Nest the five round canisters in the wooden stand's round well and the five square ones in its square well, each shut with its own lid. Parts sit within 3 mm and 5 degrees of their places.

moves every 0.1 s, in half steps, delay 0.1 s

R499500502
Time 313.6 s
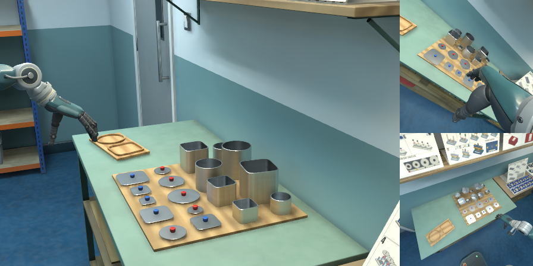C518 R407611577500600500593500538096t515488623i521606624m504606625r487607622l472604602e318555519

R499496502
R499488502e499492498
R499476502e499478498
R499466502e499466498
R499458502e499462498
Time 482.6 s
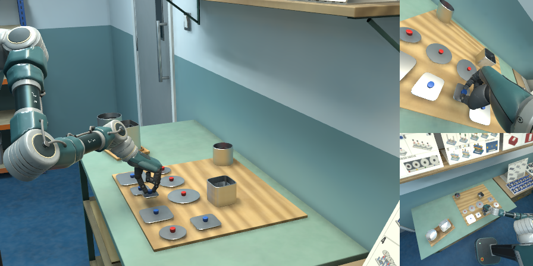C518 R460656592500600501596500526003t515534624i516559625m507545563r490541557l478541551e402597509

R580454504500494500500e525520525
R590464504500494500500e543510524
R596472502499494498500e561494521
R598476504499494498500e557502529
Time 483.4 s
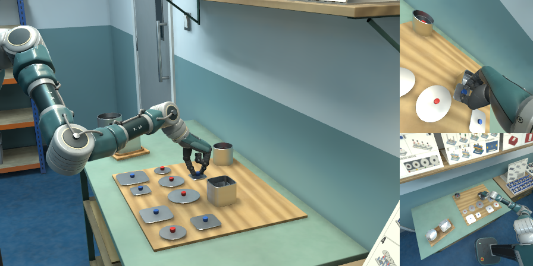C518 R499643593500600500594500535003t515534624i516559625m507545563r490542556l478542550e421597519

R577492503502496499500
R554500502
R532506502
R513506501499500498500
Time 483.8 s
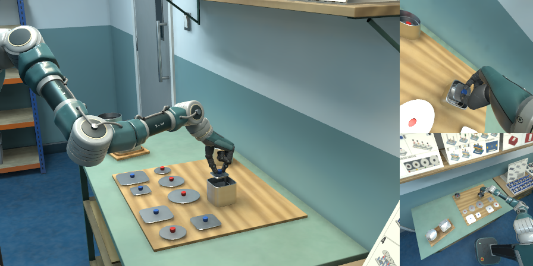C518 R514643593500600501593500537003t515534624i516559625m507545563r490542556l478542550e432594524

hold
R498502501
hold
hold
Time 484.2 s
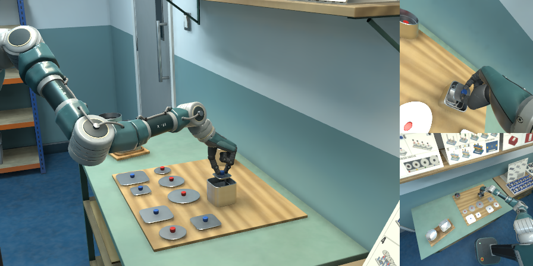C518 R515643593500600501593499537003t515534624i516559625m507545563r490542556l478542550e433594525

hold
R496510501
R496522499
R496536499
R498542501
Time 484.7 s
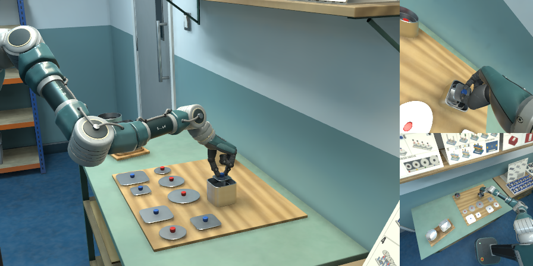C518 R515646593500600501593499537003t515534624i516559625m507545563r490542556l478542550e432595526

R498536501
R498524501
R496514501
R496506501
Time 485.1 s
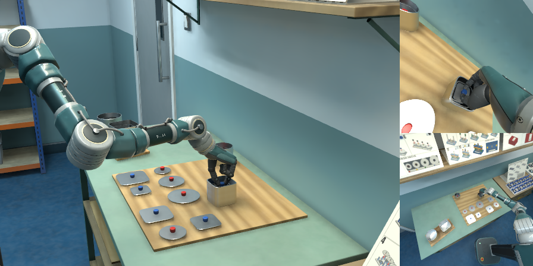C518 R515653593500600501593499537003t515534624i516559625m507545563r490542556l478542550e431598527

hold
hold
R501500502502500499500
R501502504504500501500
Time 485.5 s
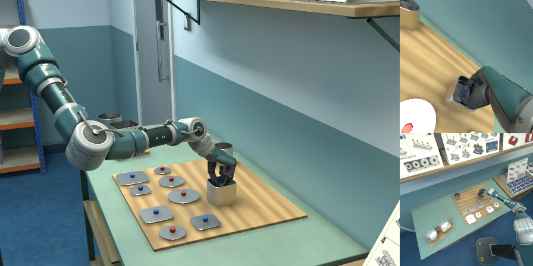C518 R515654593501600501593499537003t515534624i516559625m507545563r490542556l478542550e430598527

R499506502
R499506502e509496502
R498508501
R498506501
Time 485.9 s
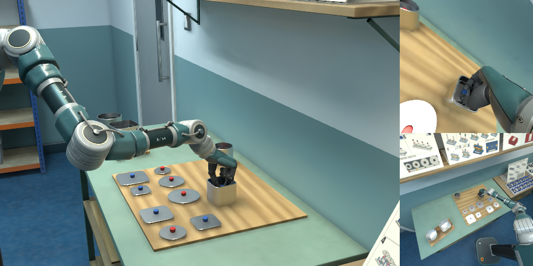C518 R516656593500600503593499537003t515534624i516559625m507545563r490542556l478542550e431598528

R498506501
R499504502
hold
hold
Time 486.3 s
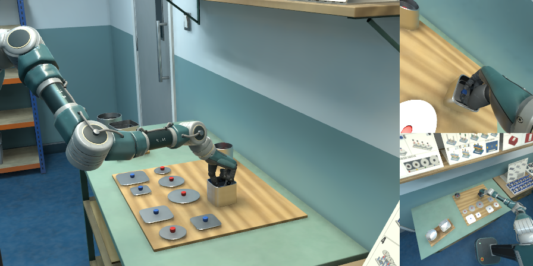C518 R516657593500600503593499537003t515534624i516559625m507545563r490542556l478542550e431598528

hold
R498500499498502501500
R497498497498506501500
R497498497500508500500
R495498497500506500500
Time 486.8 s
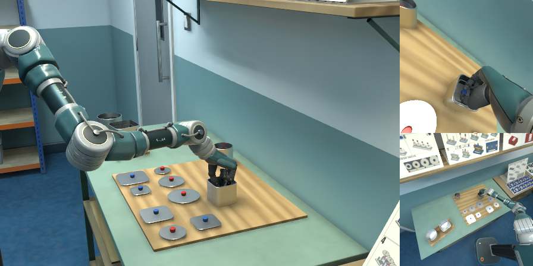C518 R516656593500600502594499535003t515534624i516559625m507545563r490542556l478542550e431598528

R495500497500504500500
hold
R498498501500502500500
hold
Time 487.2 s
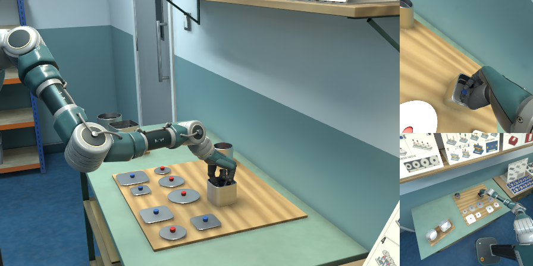C518 R515656592500600503595499532003t515534624i516559625m507545563r490542556l478542550e430599528

hold
Rt501508498i501492498r500501500
Rt500503499i500497499
Rt500499500i500501500r500499500
Rt500499500i500501500r500499500
Rt500498500i500502500
Rt500498500i500502500
hold
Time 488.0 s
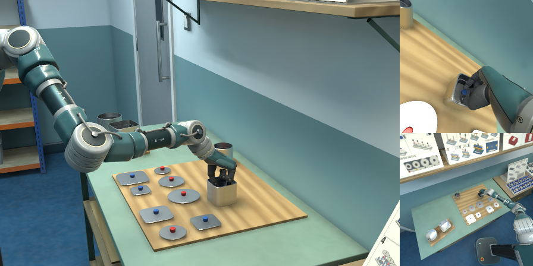C518 R515656592500600503595499532006t515532624i516561625m507545563r490542556l478542550e430599528

Rt500498500
hold
R498498501
R498496501
R498482501t500497500i499501500
R498466501
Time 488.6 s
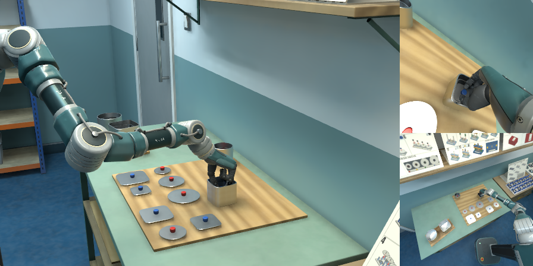C518 R515656592500600503595499532008t515531624i516562625m507545563r490542556l478542550e430599528

R498458501t500499500m500500502r500500502l500499501
R496460501i500501500m500499505r500500504l501497503
R498474501i500502500m500497506r500499503l500499504
R499490502m499499506r500499506l500499503
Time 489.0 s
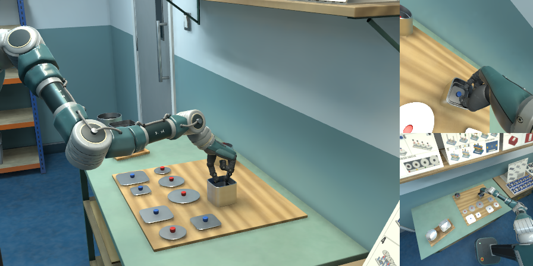C518 R515648592500600503595499532010t515529624i515564625m507544566r490542559l478540552e430597526

Rm499500504r500500504l500499506
Rm499501504r500500504
Rm500501503l501500504
Rt500500501m500500502r500500502
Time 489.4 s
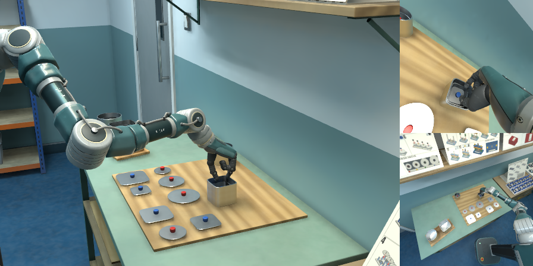C518 R515647592500600503595499532010t515529624i515565625m506543571r490541564l478539559e431596526

R498498501m500500502
Rt511504501i500511501m500501505r500499502
Rt533517495i503540497m498511533r500497515l500499506
Rt548535481i511565483m497553552r496522547l496508531
Rt541551465i515564470m499604525r490573550l483544544
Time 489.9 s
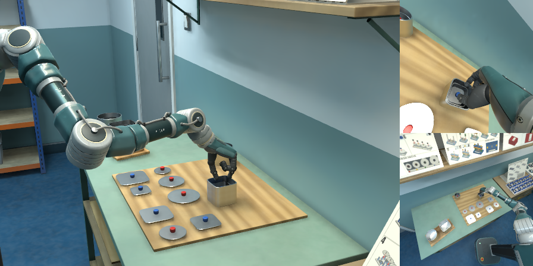C518 R515647592500600503595499532013t528533625i515579626m506544583r490539569l479539561e431596526

Rt523542468i515539473m501597496r488603516l470578520
Rt503527479i510518482r491587480l474574492
Rt500510491i505507492m502518484r496542472l489540481
Rt498504498m501508490l499513488
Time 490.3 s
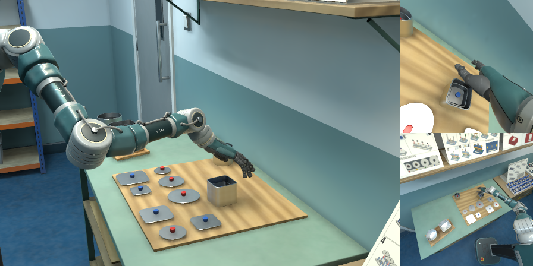C518 R515647592500600503595499532047t570583590i533643597m505649607r478636607l452609596e431596526

Rt500502499l501505494
R497496505i500497503m500494506r500496505l502496505
R494486518501498502500i499492509m500486515r501490511l503491509
R491476537499496502500i498490511m500485515r502486514l503490511
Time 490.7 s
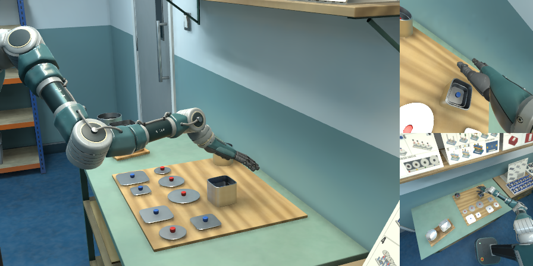C518 R515647592500600503595499532047t569588587i534645594m506655600r477647595l451621584e431596526

R488474567499492502500i498488511m500492508r501493507l501495505
R485478593497488505500i499495505m500497503r501494505l500498502
R484484607498486507500i500495504m500499501l500499501
R483488603498486507500i500498501m500498501r500498502l500500499e551486561
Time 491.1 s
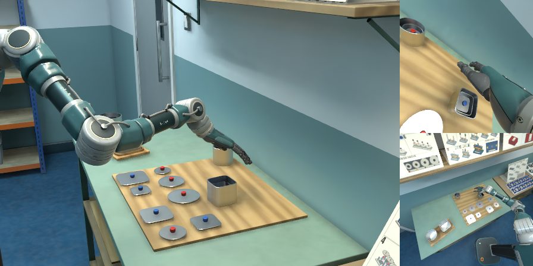C518 R513643605497600502593502537034t569588587i532633607m506641614r479635607l454612595e437596532

R486492580498488507500t499500500i500497502m500497502r500497503l500499500e542484549
R489494552499492504500t500499500i500500501m500501500r500499501
R492496525m500501499
Rt501499500m500501499r500501499
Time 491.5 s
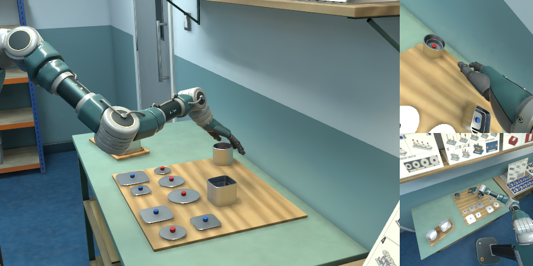C518 R511641623492600499589507545032t568588587i532631609m506639616r479631610l454611595e445593542

Ri500499500
hold
hold
hold
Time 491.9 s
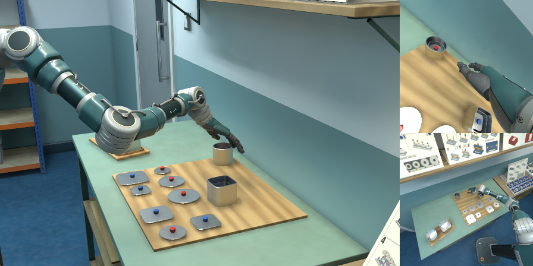C518 R510641623492600500589507545033t569587587i532630609m506640615r479632610l454611595e446593543

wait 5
Rt501492505i491497504r507490507l508498503
Rt500493504i491494505r507489507
Rt504490505i492490507r506489507l506492506
Rt517474507i497489507r502488506l496489505
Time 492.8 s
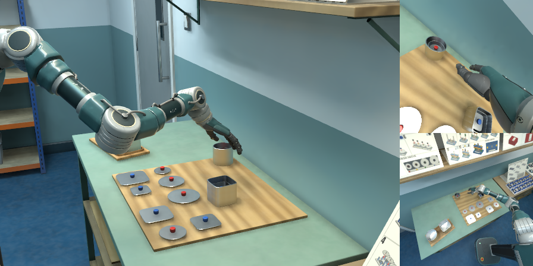C518 R510641623492600500589507545037t569581591i524626613m506640615r485623616l461609597e446593542

Rt517474507i498489506r501488505l496489505
Rt515472505i499488505r501490504l496489504
Rt508470504i499488505r501493502l498489503
Rt503472505i499488504r500495501l499489503
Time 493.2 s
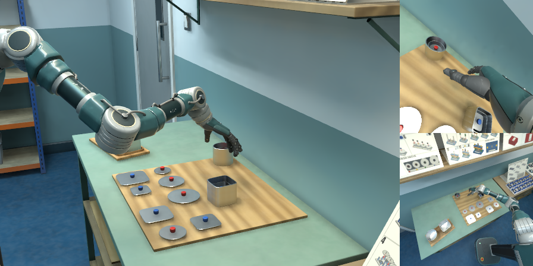C518 R510641623492600500589507545059t588552598i522612621m506640615r487610622l457595604e446593542

Rt501473504i499488503r500496500l501489502
Rt502474500i500489503r500496500l502490502
Rt499473499i500492502r500496500l503490501
Rt495473500i500496501r500496500l503490501
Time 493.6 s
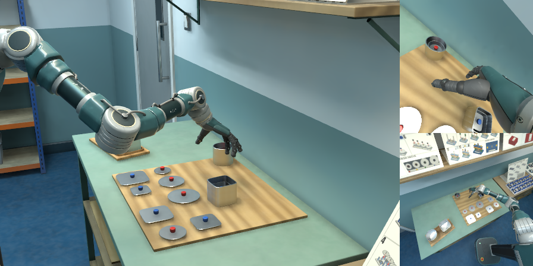C518 R510641623492600500589507545086t591518602i521597625m506640615r487604622l457581607e446593542

R499498502t493474499r500496500l504490500
R496498517501496502500t494477496r500496500l504490500
R493496537499494504500t492478496r500496500l504490499
R488494565497490505500t493485497r500496499l504491499
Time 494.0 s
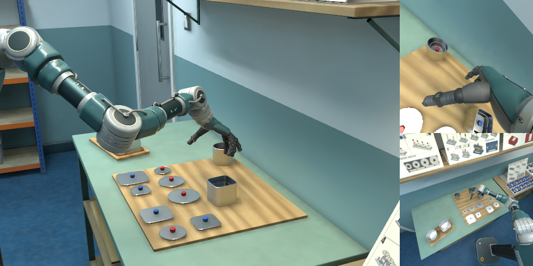C518 R510641626491600500588508547096t583486600i521595626m506640615r487599622l461568607e446593544

R486492588498486507500t496491499l503492498
R483494602498484507500t493496503l502492497
R481494604498486507500t489497506l501492497
R480496600500488506500t487496505l501493497
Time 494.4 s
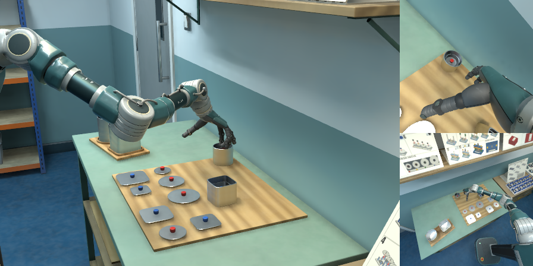C518 R507640645486599496582513555096t575476602i521595626m506640615r487595621l465557604e453590557

R484498591499490504500t487495504l501493496
R487506569501492504500t486496505l501493496e509490566
R491510544502494501500t483498506l500493496
R494510518t483499506l500493496
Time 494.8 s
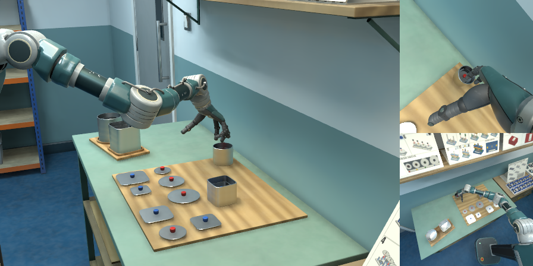C518 R504641662483598494578517560096t558473609i521595626m506640615r487595621l469552600e457587574

Rt483498503l500493495
R497500497500500500500t484498502l500493495
Rt485498501l500494495
Rt483500502l499494495
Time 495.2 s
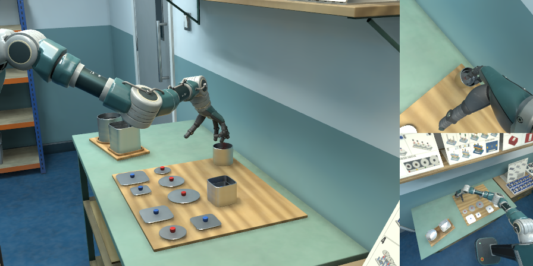C518 R504642664483598494577517561096t536471614i521595626m506640615r487595621l473548596e457587576

Rt482501502l499494495
Rl499494495
Rl499494495
Rl499494494
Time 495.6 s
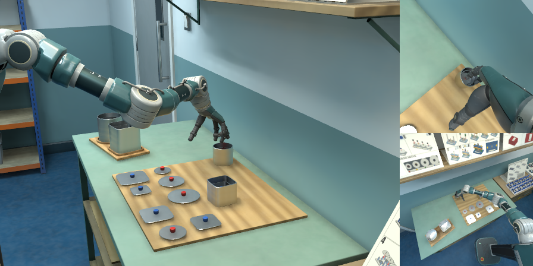C518 R504642664483598494577517561096t518476618i521595626m506640615r487595621l475546591e457587576

R495496495l499494494
Rl498494494
Rl496495494
R499498498l495495493
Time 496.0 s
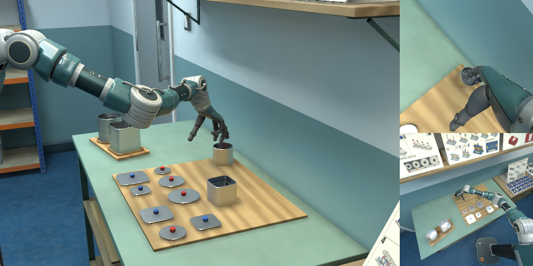C518 R504642663483598494577517561096t517475618i521595626m506640615r487595621l478539583e457587576

Rl496495493
Ri500503500r500504500l496496493
Rl496496493
Ri500503500l497497493
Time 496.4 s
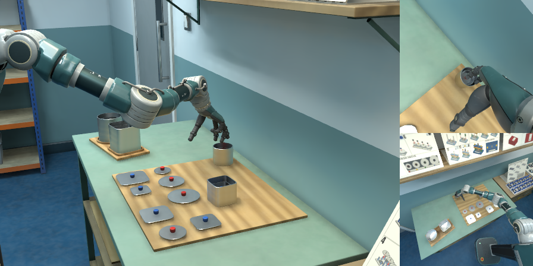C518 R504642663483598494577517561096t517474618i521596626m506640615r487597621l476533573e457587576

Rl497497493
Rl497498493
Rl498499494
Rl498500496
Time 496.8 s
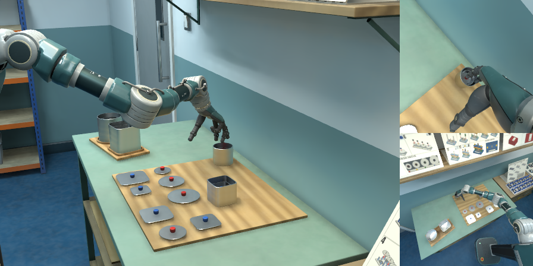C518 R504642663483598494577517561096t517474617i521598625m506640615r487599621l475530563e457587576

Rl498501497
Rl498502497
hold
Rl499502498
Rl499502498
Rl499502498
R496502499l498502498
